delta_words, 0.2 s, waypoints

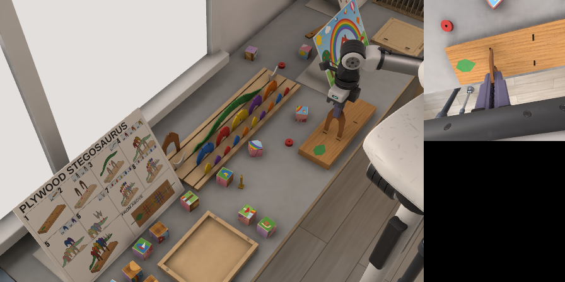R 376 1099 1071, 0 100 -1, 62 1 79, 4. Base. Camera 1232, -1 75 66, 100 1 0

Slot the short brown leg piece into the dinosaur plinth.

R down 4 tipaway 0 close 4 B500500500
